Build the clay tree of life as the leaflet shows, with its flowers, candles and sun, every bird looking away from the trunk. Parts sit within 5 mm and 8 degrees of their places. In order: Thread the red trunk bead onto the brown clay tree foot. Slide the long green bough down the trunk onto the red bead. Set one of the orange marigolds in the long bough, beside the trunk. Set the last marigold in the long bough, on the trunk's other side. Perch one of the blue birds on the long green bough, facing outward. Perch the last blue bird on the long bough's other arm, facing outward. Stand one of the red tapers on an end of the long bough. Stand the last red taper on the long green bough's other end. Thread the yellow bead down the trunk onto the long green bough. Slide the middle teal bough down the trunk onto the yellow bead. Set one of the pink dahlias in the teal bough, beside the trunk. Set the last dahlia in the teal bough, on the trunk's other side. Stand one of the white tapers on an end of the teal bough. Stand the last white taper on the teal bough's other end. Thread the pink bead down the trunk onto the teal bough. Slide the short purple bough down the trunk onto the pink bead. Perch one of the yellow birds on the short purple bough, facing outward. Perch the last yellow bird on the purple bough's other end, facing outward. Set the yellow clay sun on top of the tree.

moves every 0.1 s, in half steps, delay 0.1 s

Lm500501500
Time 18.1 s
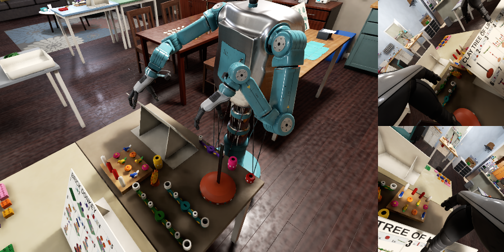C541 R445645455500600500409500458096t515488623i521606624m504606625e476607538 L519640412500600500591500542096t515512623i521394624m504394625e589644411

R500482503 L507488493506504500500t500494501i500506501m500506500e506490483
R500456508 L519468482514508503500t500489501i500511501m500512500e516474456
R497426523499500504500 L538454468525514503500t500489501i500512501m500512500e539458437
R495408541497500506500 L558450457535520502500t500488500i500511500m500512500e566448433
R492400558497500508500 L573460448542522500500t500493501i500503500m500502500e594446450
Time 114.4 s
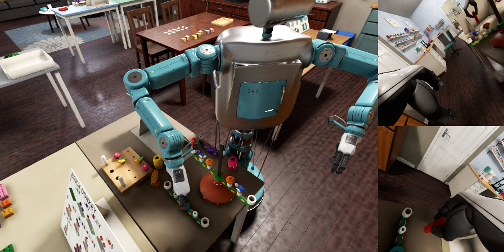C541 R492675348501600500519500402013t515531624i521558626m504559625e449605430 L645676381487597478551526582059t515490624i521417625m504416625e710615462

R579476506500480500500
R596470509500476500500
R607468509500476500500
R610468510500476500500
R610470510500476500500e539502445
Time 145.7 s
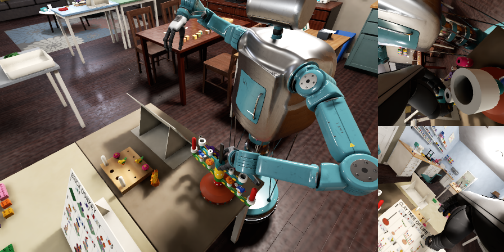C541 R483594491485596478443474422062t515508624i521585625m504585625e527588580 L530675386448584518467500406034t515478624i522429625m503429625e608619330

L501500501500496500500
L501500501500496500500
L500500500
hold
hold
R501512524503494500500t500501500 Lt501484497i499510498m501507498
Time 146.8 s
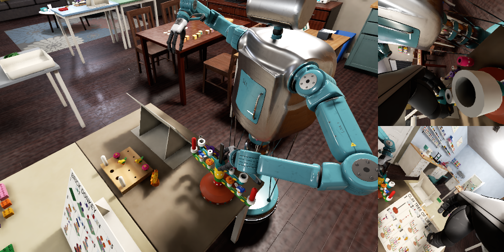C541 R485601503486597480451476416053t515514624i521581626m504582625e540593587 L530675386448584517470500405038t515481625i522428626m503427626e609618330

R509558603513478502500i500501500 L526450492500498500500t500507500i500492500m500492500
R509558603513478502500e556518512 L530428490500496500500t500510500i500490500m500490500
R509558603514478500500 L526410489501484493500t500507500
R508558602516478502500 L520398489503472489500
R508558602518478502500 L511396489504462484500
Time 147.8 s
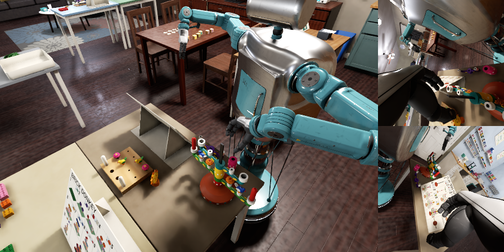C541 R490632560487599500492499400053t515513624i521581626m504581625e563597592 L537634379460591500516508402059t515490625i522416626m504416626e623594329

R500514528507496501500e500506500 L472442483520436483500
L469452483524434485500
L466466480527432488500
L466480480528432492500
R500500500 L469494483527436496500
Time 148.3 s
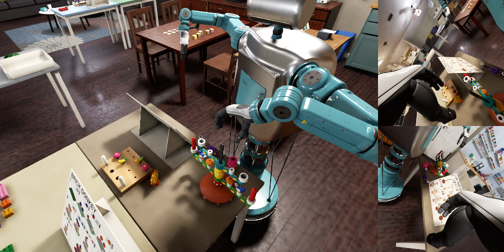C541 R490636568486599504496504400053t515513624i521581626m504581625e563598592 L530620375475597500569518430059t515490625i522416626m504416626e620596328

L472506486524442499500
L477514488517458500500
L483516491513472502500
L492512494
L499506499
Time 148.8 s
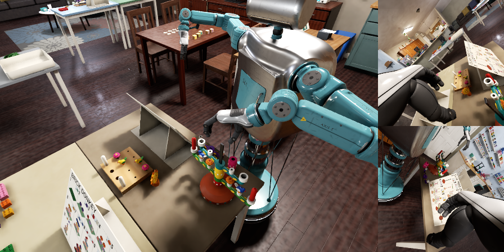C541 R490636568486599505496504400053t515513624i521581626m504581625e563598592 L523621371475597507592526471059t515490625i522416626m504416626e620596328

L500500500500500500500
hold
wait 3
B500499502
B500498507
B499496515
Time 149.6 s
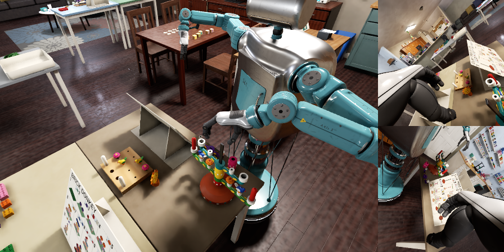C541 R490636567486599505496504400053t515513624i521581626m504581625e563598592 L523622371475597507593526473059t515490625i522416626m504416626e621596328

B499493523
L501500501 B499491530
B499489538
B499487545
B499485551
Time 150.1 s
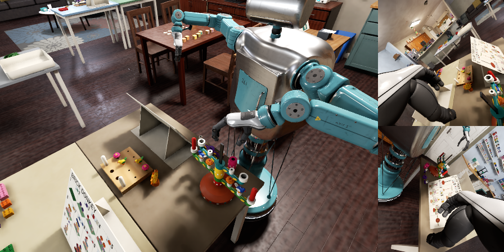C541 R479636561486599503506504400053t515513624i521581626m504581625e550598592 L531622368474597505595526482059t515490625i522416626m504416626e633596335

B499483557
B499482562
B499481567
B499479571
B498478575
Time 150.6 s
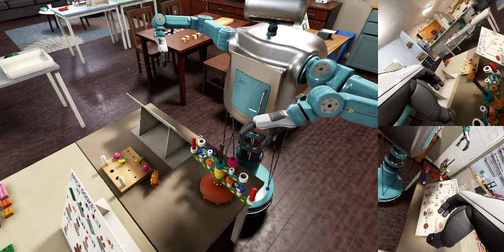C541 R458636540486599500528504404053t515513624i521581626m504581625e519598586 L551622365474596499596526504059t515490625i522416626m504416626e657596355

B498477578
B499477581
B499476582
B499476582
B499476582
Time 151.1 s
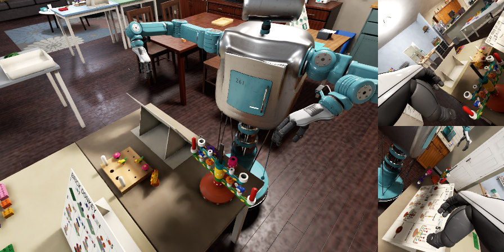C541 R437636507486599496555504417053t515513624i521581626m504581625e482598569 L579622367475596491591526532059t515490625i522416626m504416626e683596389

B499476581
B499477579
B499478577
B499478574
B498479570
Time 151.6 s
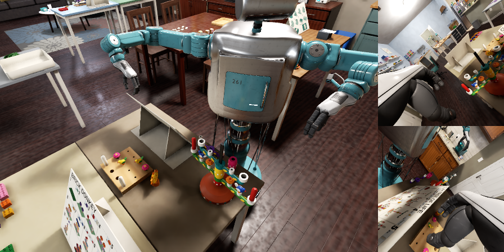C541 R426636468488599492578504438053t515513624i521581626m504581625e450598541 L604622378479596484577526558059t515490625i522416626m504416626e697596431

B498481566
B499483561
B499484555
B499486549
B499488542
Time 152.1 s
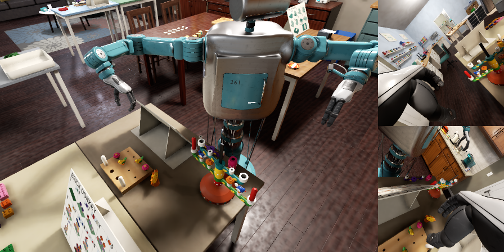C541 R427636438490599489590504457053t515513624i521581626m504581625e433598512 L620622391483596480562526574059t515490625i522416626m504416626e698596466

B499490535
B499492528
B499494520
B500496512
B500498505
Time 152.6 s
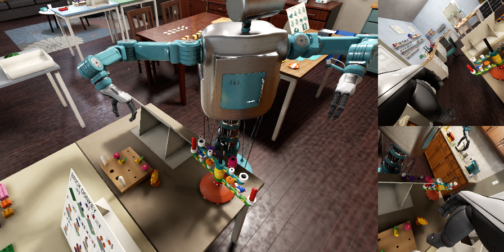C541 R431636420492599488595504470053t515513624i521581626m504581625e427598496 L629622400486597478550526582059t515490625i522416626m504416626e696596483

hold
hold
hold
hold
hold
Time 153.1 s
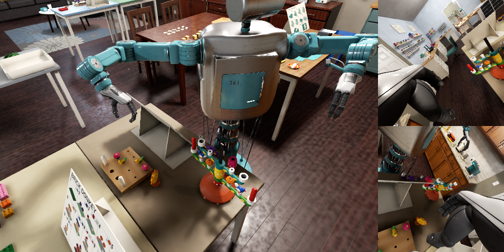C541 R431636419492599488596504471053t515513624i521581626m504581625e426598495 L629622401486597478550526583059t515490625i522416626m504416626e696596484

Re500484500
Re501468504
Re501462504
Re503462506
Re503460500
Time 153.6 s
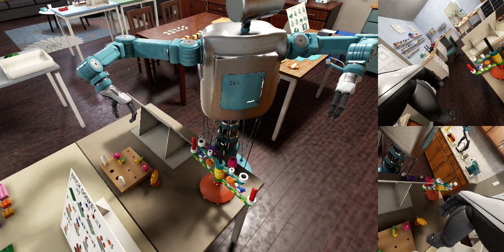C541 R431636419492599488596504471053t515513624i521581626m504581625e426593496 L629622401486597478550526583059t515490625i522416626m504416626e696596484

Re504460499
Re506458500
Re507456499
Re507456493
Re509456494
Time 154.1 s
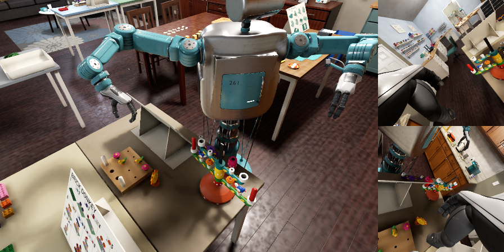C541 R431636419492599488596504471053t515513624i521581626m504581625e427582496 L629622401487597478550526583059t515490625i522416626m504416626e696596484

Re510456493
Re511454489
Re513454487
Re514454483
Re516456482
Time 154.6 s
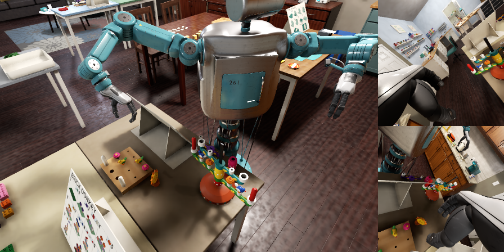C541 R431636418492599488596504471053t515513624i521581626m504581625e430570493 L629622401487597478550526583059t515490625i522416626m504416626e696596484

Re514464483
hold
hold
hold
R487522507500496503500e490520504
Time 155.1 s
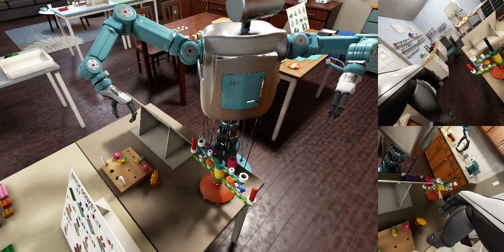C541 R431636418492599488596504471053t515513624i521581626m504581625e433563490 L629622401487597478550526583059t515490625i522416626m504416626e696596484

R472546514499492504500e482544507
R455570519499488504500e477556500
R445586521499486507500
R440594522498486510500
R440598525498486510500
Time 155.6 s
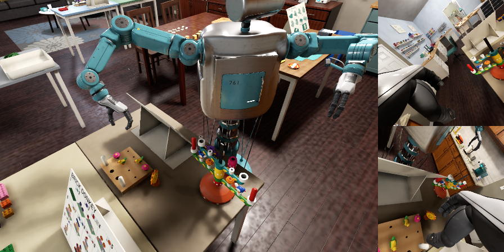C541 R422649422490598486597507478053t515513624i521581626m504581625e429573490 L629622401486597478550526583059t515490625i522416626m504416626e696596484

R440600525499486507500
R442600524499488507500
R446602522497488508500
R450604521497488508500
R457604519499490507500
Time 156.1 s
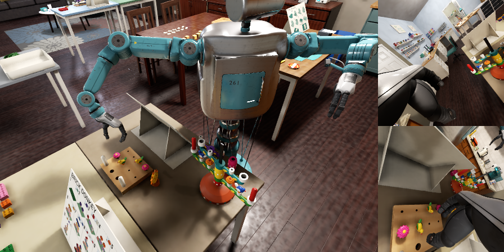C541 R407676428485597482599513490053t515513624i521581626m504581625e425586482 L629622401486597478550526583059t515490625i522416626m504416626e696596484

R466602514500494506500
R480584508
R491560503
R497530503
R499510501
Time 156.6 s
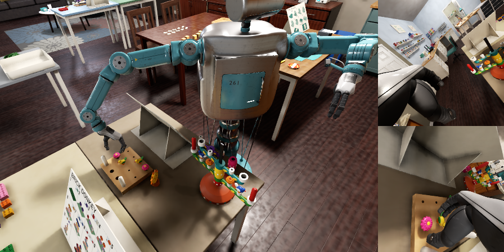C541 R399700431483597481599516495053t515513624i521581626m504581625e425602470 L629622401486597478550526583059t515490625i522416626m504416626e696596484

hold
hold
R499514499t500503500i500497500m500497500
R499530499t500505500i500495500m500495500
R500540500499498501500t500505500i500495500m500495500
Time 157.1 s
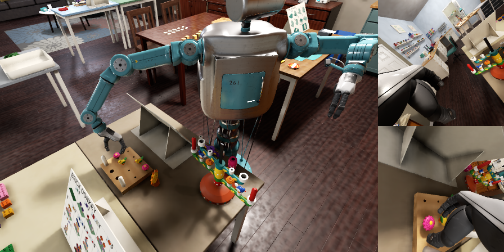C541 R399701431482597481598517495052t515513624i521580626m504580625e425603468 L629622401486597478550526583059t515490625i522416626m504416626e696596484

R499540501t500505500i500495500m500495500
R499530501t500504500i500494500m500495500
R500520500t500504500i500494500m500495500
Rt500504500i500494500m500495500
Rt500504500i500494500m500495500
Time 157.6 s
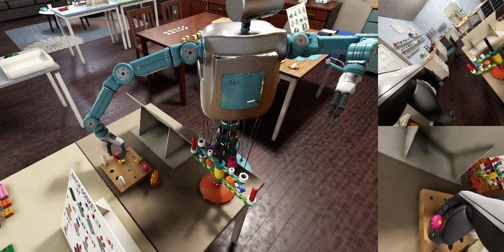C541 R399710432482596480598517496035t515521624i521570626m504571625e427612466 L629622401486597478550526583059t515490625i522416626m504416626e696596484

R500500500t500504500i500494500m500495500
Rt500505500i500499500m500495500
Rt500500499m500495500
Rt500503499i500496499m500500499
Rt500507498i500492498m500499499
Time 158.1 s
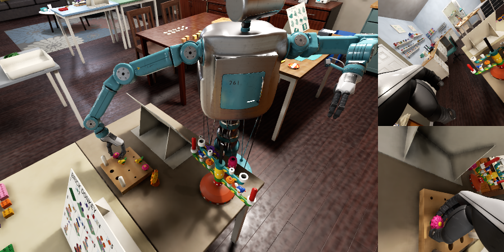C541 R399710431482596480598517496029t515523625i521567626m504566626e427612466 L629622401486597478550526583059t515490625i522416626m504416626e696596484

Ri500494499
Rt500507499
hold
hold
R500470500t501507499
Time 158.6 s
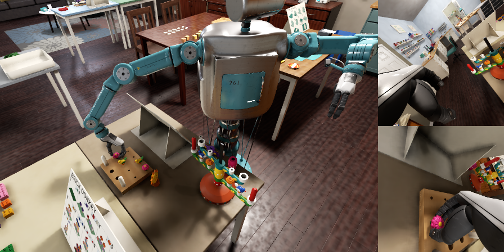C541 R399710431482596480598518496027t515524624i522566626m504566625e427612466 L629622401486597478550526583059t515490625i522416626m504416626e696596484

R506438500
R524412496i499494498m500498499
R547400488
R568398481t501508498
R581404480i500494499e505414548
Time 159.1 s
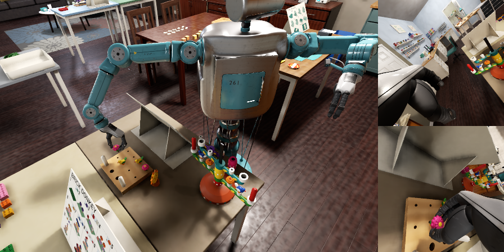C541 R405691430481596480598518495027t515523624i521565625m504566625e424594473 L629622401487597478550526583059t515490625i522416626m504416626e696596484

R588412478500498497500t501509499e508438551
R592418477500496497500e511448540
R598426474500494497500
R601430474499490499500
R603434474499488499500
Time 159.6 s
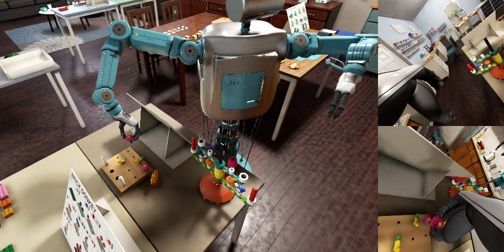C541 R430669423482596479598518499027t515524625i521565626m504566625e427576483 L629622401487597478550526583059t515490625i522416626m504416626e696596484

R606438474501488499500
R608444473501486499500e506480486
R609450471500484497500e503488477
R612454471499484499500
R612458471499484499500
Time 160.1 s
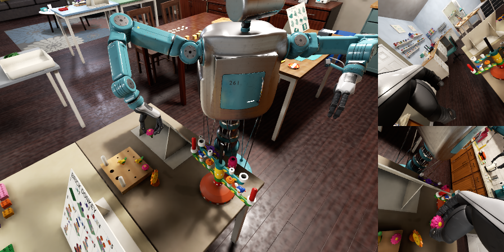C541 R458654416485596477598518511027t515524625i521565626m504566625e429569482 L629622401487597478550526583059t515490625i522416626m504416626e696596484

R612464471500484497500
R611472473501484499500
R586482477499488499500e482614445
R558488482499492499500e491660453
R545490486499494499500e506670455
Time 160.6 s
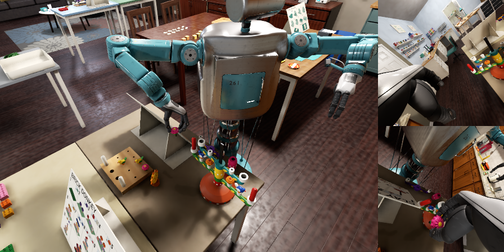C541 R484646409488596476595518524027t515524625i521565626m504566625e426585469 L629622401487597478550526583059t515490625i522416626m504416626e696596484

R544494485499496499500
R545496486500494500500
R565498484500490500500
R594502475500486500500
R609516471500484500500
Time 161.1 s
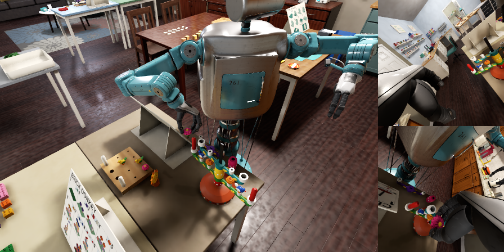C541 R499645405490596475593517531027t515524625i521565626m504566625e432617454 L629622401487597478550526583059t515490625i522416626m504416626e696596484

R608536473500484500500
R582548481499488499500
R547552491
R518540496
hold
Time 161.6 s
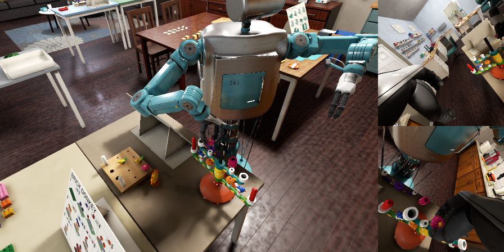C541 R519656399492596474590518540027t515524625i521565626m504566625e449632436 L629622401487597478550526583059t515490625i522416626m504416626e696596484

hold
R500500500
hold
R500502500497500503500
R501504501493500507500
R501506501491500508500
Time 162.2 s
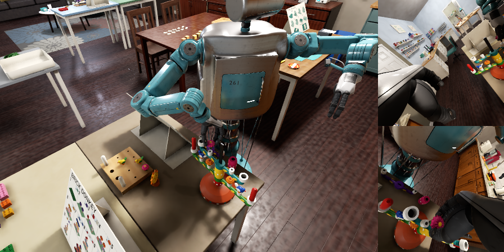C541 R519657399492596473590518540027t515524625i521565626m504566625e450633436 L629622401486597478550526583059t515490625i522416626m504416626e696596484

R501510501493500507500
R500510500493500507500
R500510500
R500510500
R500512500
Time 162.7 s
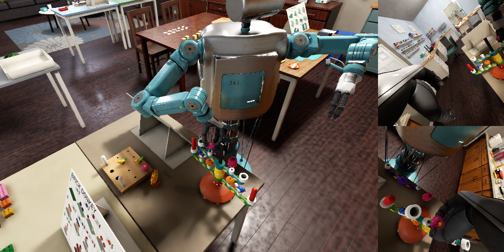C541 R519659399486593467588527538027t515524625i521565626m504566625e450633436 L629622401487597478550526583059t515490625i522416626m504416626e696596484

R499510501
R499510501
R500510500
R500510500
R500508500
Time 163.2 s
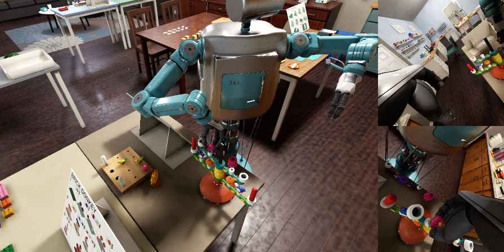C541 R519662399486593467588527538027t515524625i521565626m504566625e450634437 L629622401486597478550526583059t515490625i522416626m504416626e696596484

R500508500t502509498i499493498m500498500
R500510500
hold
hold
hold
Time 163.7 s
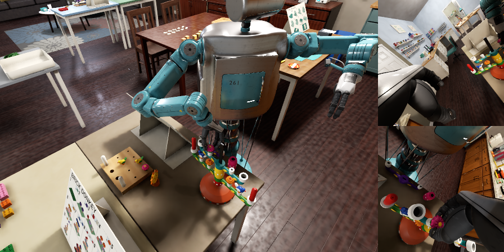C541 R519664399486593467588527538027t516524625i521565626m504566625e450635438 L629622401486597478550526583059t515490625i522416626m504416626e696596484

Rt501505499i500496499m500499500
R500498500t500501500i500499500m500499500
R500496500t500499500i500501500m500501500
R500494500t500499500i500502500m500502500
R500482500t500498500i500502500m500503500
R499468501501502501500t500497500i500502500m500503500
R484452501503504500500t500493500i500509500m500508500
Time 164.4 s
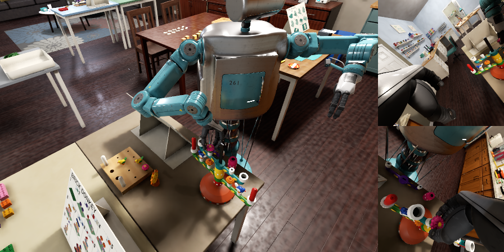C541 R519663399486593467588527538031t516522625i521567626m504567625e450634437 L629622401486597478550526583059t515490625i522416626m504416626e696596484

R463446502506508497500t500490500i500513500m500512500
R428470506510516496500t500493500
R399500512513520493500
R387526513514522492500
R385538514514520492500
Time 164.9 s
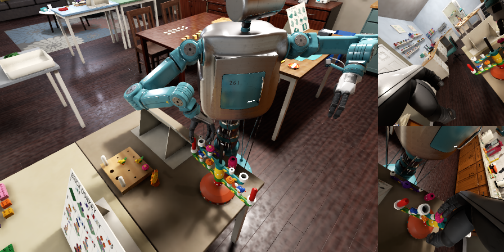C541 R506654401486596475593522531053t516512625i521581626m504580625e440626445 L629622401486597478550526583059t515490625i522416626m504416626e696596484

R388548515513520493500
R390552513513518493500t499501500
R392554513511518492500
R392558513510518493500
R394562512510516493500
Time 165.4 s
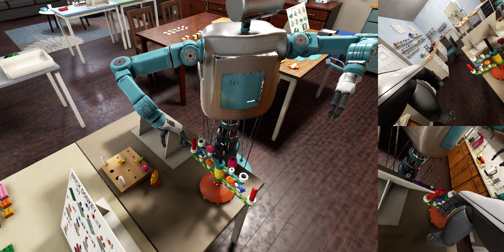C541 R476666406491599488598511515053t515513625i521581626m504581625e426603466 L629622401486597478550526583059t515490625i522416626m504416626e696596485

R394566512510516493500
R398570513509516492500
R404576513507514493500
R419580512509512494500
R439580509506508497500
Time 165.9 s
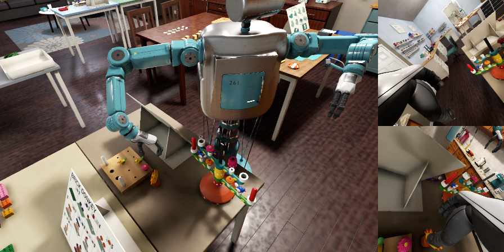C541 R449684409498600497600502501053t515513625i521581626m504581625e425600467 L629622401486597478550526583059t515490625i522416626m504416626e696596484

R465570507503504500500
R486554503
R497530500
hold
R500500500500500500500
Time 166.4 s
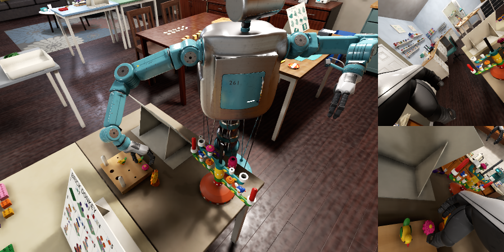C541 R440700411500600500600500497053t515513625i521581626m504581625e428617467 L629622401486597478550526583059t515490625i522416626m504416626e696596484

hold
hold
R501516499t500502500i500497500m500497500
R501532499t500505500i500495500m500495500
R501540499i500495500m500495500
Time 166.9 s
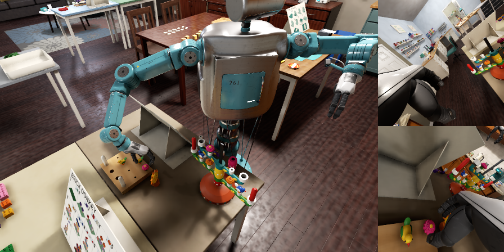C541 R440701411500600500600500497052t515513625i521581626m504580625e428618467 L629622401486597478550526583059t515490625i522416626m504416626e696596484

R500540500t500505500i500493500m500495500
R500530500t500505500i500493500m500495500
R500520500500500500500t500505500i500493500m500495500
Rt500505500i500492500m500495500
Rt500506500i500492500m500495500
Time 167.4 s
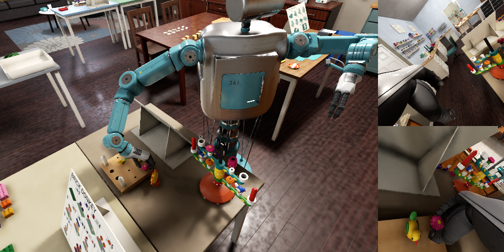C541 R440710411500600500600500497035t515521625i521570626m504572625e432625466 L629622401486597478550526583059t515490625i522416626m504416626e696596484

R500500500t500506499i500497499m500495500
Rt500501500m500495500
Rm500495500
Rt500505499i500493499m500499499
Rt501510498i500492499
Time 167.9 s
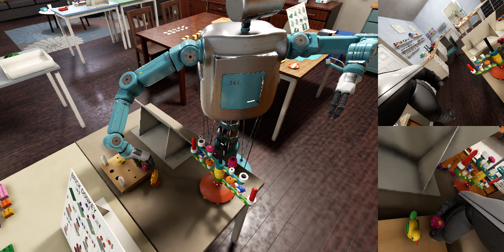C541 R440710411500600500600500497028t515524625i521567626m504566626e432626466 L629622401486597478550526583059t515490625i522416626m504416626e696596484

Rt501509498i500494499
hold
Ri499493498m500498499
hold
hold
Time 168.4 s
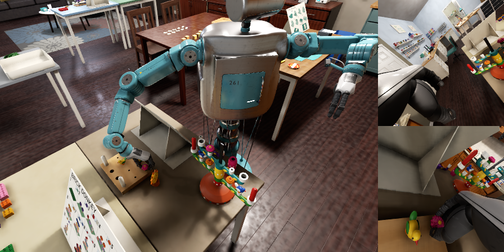C541 R440710411500600500600500497026t515525625i522566626m504567625e432626466 L629622401486597478550526583059t515490625i522416626m504416626e696596484

R501470499
R506438497
R528412489497500500500
R555402479t501509498i500492498
R574400472499498499500
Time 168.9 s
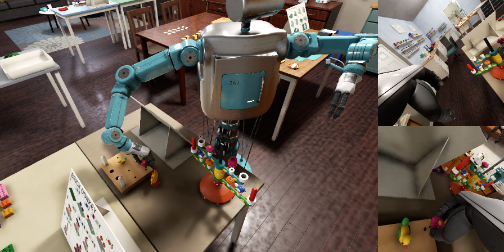C541 R443699410499600499600500497026t515525625i521566626m504566625e428616468 L629622401487597478550526583059t515490625i522416626m504416626e696596484

R582406467499494499500t501510498
R587412465496490499500i499492498
R588416464496488499500t501509498
R592418463497486497500e514540469
R594420461499486499500
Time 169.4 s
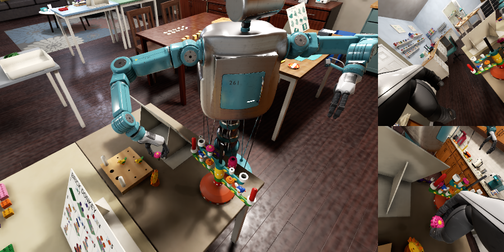C541 R464675401500600496600501503026t515525625i522565626m504566625e427609465 L629622401487597478550526583059t515490625i522416626m504416626e696596484

R594424461499484499500
R595426463499484499500
R598428463500484500500
R599430461500484500500
R601432460501482499500
